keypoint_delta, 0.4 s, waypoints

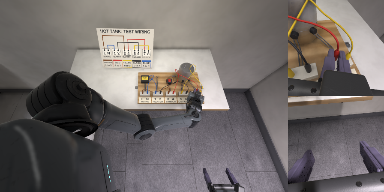R 349 708 -50, 9 65 75, 99 -14 0, 94. L 365 770 431, 38 45 81, 90 0 -43, 10. Base. Head 71 63. Camera 1699, 0 89 45, 100 0 0

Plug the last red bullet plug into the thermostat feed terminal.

R500500500 L499514500492500504510500495 E499500
